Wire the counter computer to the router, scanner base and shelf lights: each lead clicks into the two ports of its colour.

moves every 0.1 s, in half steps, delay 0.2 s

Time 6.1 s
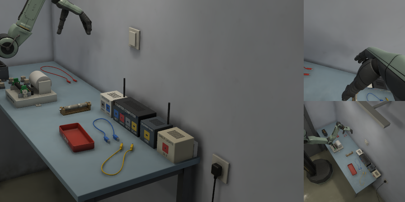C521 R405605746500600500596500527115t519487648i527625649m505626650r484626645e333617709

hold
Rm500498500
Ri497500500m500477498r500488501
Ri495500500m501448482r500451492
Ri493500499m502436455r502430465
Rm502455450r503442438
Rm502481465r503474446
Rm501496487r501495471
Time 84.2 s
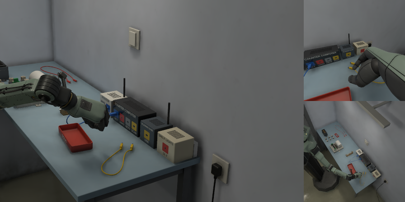C521 R452657592506583556599500489013t519534649i520579650m508553589r487549580e345632601

hold
hold
hold
R501500502 B500500499
R501500504
R501500504 B500500498
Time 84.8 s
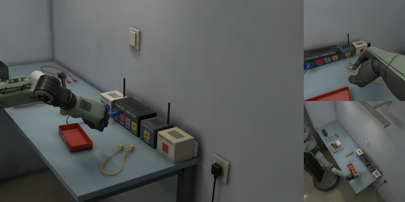C521 R452657591507583556599500488013t519534649i520579650m508553589r487549580e345632601

R499500504 B500500496
R499500504500498500500 B500500495
R502500506 B500500494
R503500509500498500500 B500500494
R503500514500498500500 B500500493
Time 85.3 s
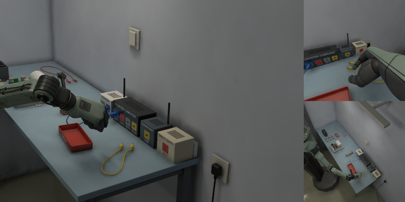C521 R452657591507583555599500488013t519534649i520579650m508553589r487549580e345632600

R503500516500498500500 B500500492
R503500516500498500500 B500500491
R503498516500496500500 B500500490
R505498520500496500500 B500500489
R505500521500496500500 B500500488
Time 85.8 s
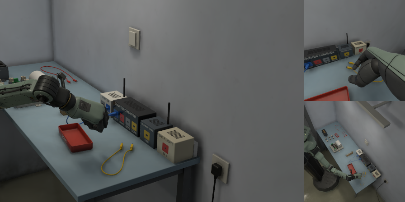C521 R452657590507583555599500487013t519534649i520579650m508553589r487549580e345632600

R504500524500496500500 B500500488
R505500526500496500500 B500500487
R506500530500494500500 B500500486
R507500531502494499500 B500500485
R507500531502494499500 B500500485
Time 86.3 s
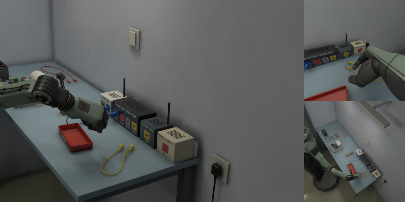C521 R452657589508583555599500486013t519534649i520579650m508553589r487549580e345632599

R508500533500494500500 B500500484
R508500535500494500500 B500500483
R508500535500494500500 B500500482
R507500538500494500500 B500500481
R508500540500494500500 B500500481
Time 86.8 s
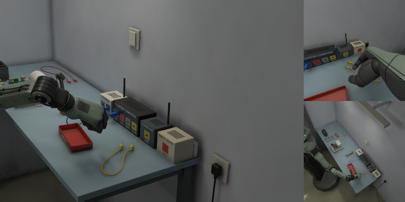C521 R451657588508583555599500486013t519534649i520579650m508553589r487549580e344633598

R511500543500492500500 B500500480
R511500543500492500500 B500500480
R510498545500492500500 B500500480
R510498547502492499500 B500500479
R510500547502492499500 B500500478
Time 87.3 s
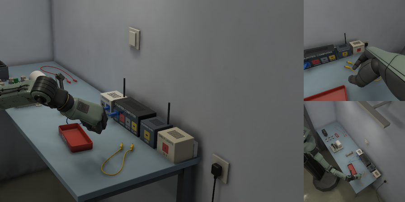C521 R451657587508583555599500485013t519534649i520579650m508553589r487549580e344633597

R510500547500492500500 B500500478
R510500547500490500500 B500500478
R511500549500490500500 B500500477
R514500550500492500500 B500500476
R512500553500492500500 B500500476
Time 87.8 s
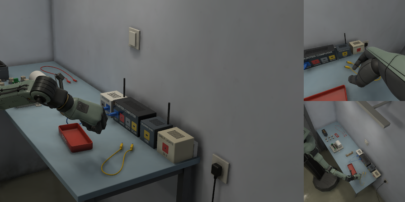C521 R451657587508583555599500486013t519534649i520579650m508553589r487549580e343633596

R512500553502490499500 B500500476
R512500553502490499500 B500500476
R513498555500490500500 B500500476
R513498555500490500500 B500500476
R513500555500490500500 B500500476
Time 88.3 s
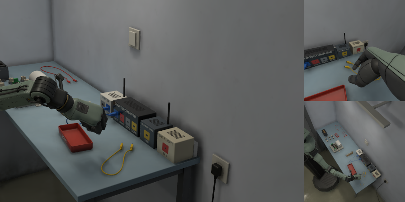C521 R451657586508583556599500485013t519534649i520579650m508553589r487549580e342633595

R511500555500490500500 B500500475
R511500555499490498500 B500500475
R513500555501490497500 B500500476
R513500555502490499500 B500500476
R513500555500490500500 B500500475
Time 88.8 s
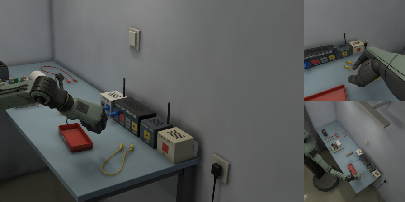C521 R451657586508583555599500485013t519534649i520579650m508553589r487549580e342633594

R513500555500492500500 B500500475
R513498555500492500500 B500500476
R512498557500490500500 B500500476
R512500557502490499500 B500500476
R513500555502490499500 B500500477
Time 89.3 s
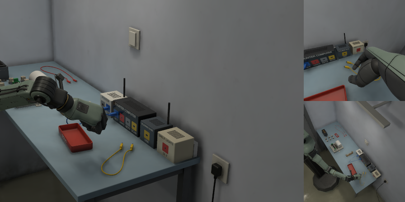C521 R451657587508583555599500485013t519534649i520579650m508553589r487549580e341633593

R512500553500490500500 B500500477
R512500553500490500500 B500500477
R512500553500490500500 B500500477
R512498551500492500500 B500500478
R512498551502492499500 B500500479
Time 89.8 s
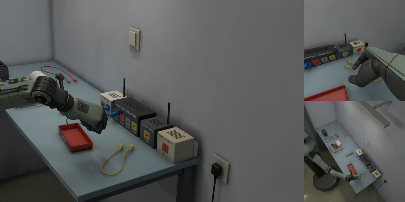C521 R451657587508583555599500486013t519534649i520579650m508553589r487549580e341632592

R512500551502490499500 B500500479
R511500549500490500500 B500500479
R510500547500492500500 B500500480
R510500545500492500500 B500500481
R510498545500492500500 B500500481
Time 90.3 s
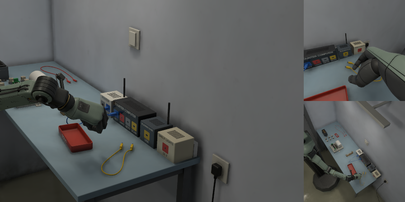C521 R452657588508583555599500486013t519534649i520579650m508553589r487549580e340632591

R510498545500492500500 B500500481
R509500543500492500500 B500500482
R508500542500492500500 B500500483
R508500540502494499500 B500500484
R510500539502494499500 B500500485
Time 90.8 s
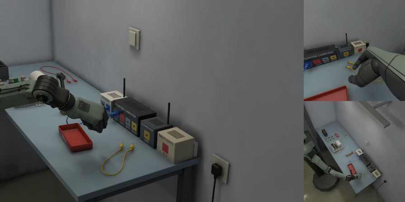C521 R452657589507583555599500487013t519534649i520579650m508553589r487549580e340631590

R509500537500494500500 B500500485
R508500535500494500500 B500500486
R505500532500494500500 B500500487
R505500532500494500500 B500500488
R506500530500494500500 B500500488
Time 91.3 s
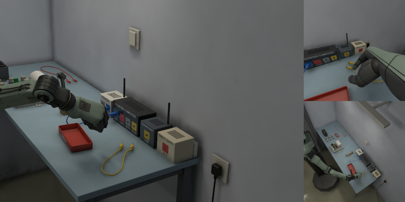C521 R452657590507583556599500487013t519534649i520579650m508553589r487549580e340631590

R506500528500494500500 B500500489
R507500525 B500500490
R507500525500496500500 B500500492
R504498524 B500500493
R503498520499496498500 B500500493
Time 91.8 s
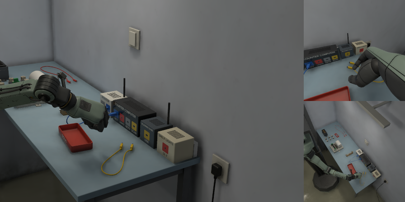C521 R452657591507583555599500488013t519534649i520579650m508553589r487549580e340631590

R503500516 B500500493
R503500514502498499500 B500500495
R503500514503496501500 B500500496
R503500514 B500500497
R501500510 B500500498
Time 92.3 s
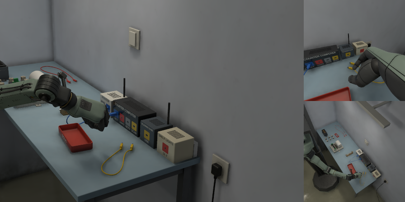C521 R452657592507583556599500488013t519534649i520579650m508553589r487549580e340631590

R501500508
R497498491499502498500
R493498481 B501500501
R494500489500502500500 B502500503
R496502499 B504500506
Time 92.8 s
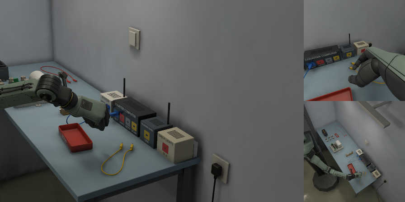C521 R452657593507583556599500489013t519534649i520579650m508553589r487549580e340631590

R495502504 B505500509
R492500503500502500500 B506500510
R489500498500504500500 B508500512
R487500494500504500500 B509500513
R487500492500504500500 B510500515
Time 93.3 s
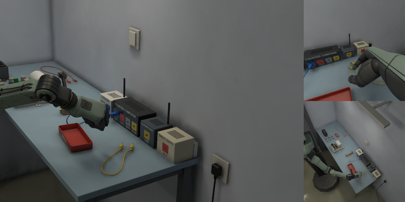C521 R452657594506583556599500489013t519534649i520579650m508553589r487549580e340632590

R484500491500504500500 B510500516
R483500489500506500500 B511500518
R483500487501506502500 B513500519
R479500484501506502500 B514500521
R479500482500508500500 B514500522
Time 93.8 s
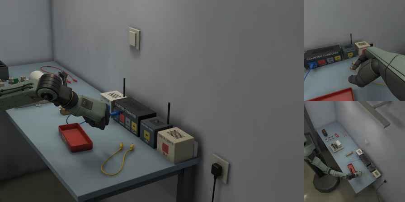C521 R453657596506583556600499490013t519534649i520579650m508553589r487549580e339634588

R479500482500508500500 B514500522
R476500481500508500500 B515500522
R476500479500508500500 B515500523
R475500477500508500500 B515500524
R476500479500508500500 B515500524
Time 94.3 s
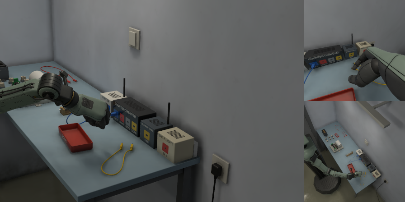C521 R452657597505583556600500491013t519534649i520579650m508553589r487549580e339636586

R477500478500508500500 B515500524
R477500476500510500500 B515501524
R476500475500510500500 B515500523
R477502472500508500500 B515500521
R477500472501508502500 B514500521
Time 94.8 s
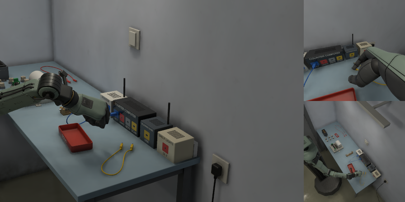C521 R452657598505583556600499492013t519534649i520579650m508553589r487549580e339638583

R479500476501508502500 B513500521
R480500480498508501500 B513500519
R480500480498508501500 B512500518
R484500478500508500500 B511500517
R484500478500506500500 B510500515
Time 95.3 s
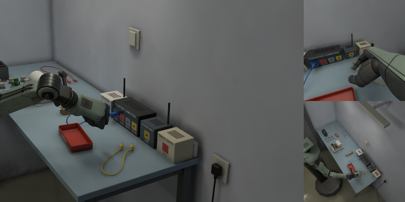C521 R452657597505583556600500491013t519534649i520579650m508553589r487549580e339640580

R484500480500506500500 B509500513
R489500481500506500500 B507500511
R490500482500506500500 B506500510
R491500486500504500500 B505500508
R493500487500504500500 B504500506
